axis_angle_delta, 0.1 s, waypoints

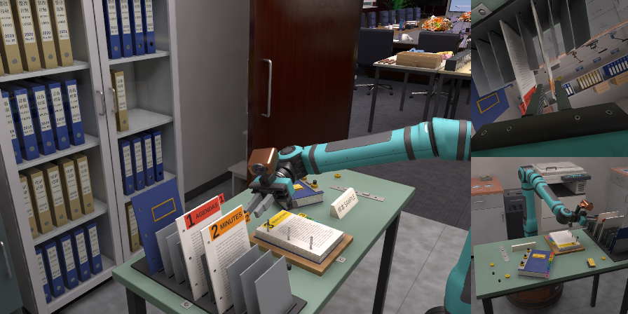R 430 415 179, -30 92 -25, -94 -24 24, 22. Base. Camera -248 1011 695, 72 -58 -38, -62 -78 0

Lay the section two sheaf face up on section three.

position: -1.4 4.3 -1.2; rotation: -0.13 0.90 -0.41 0.3
base: 0.0 0.0 0.0
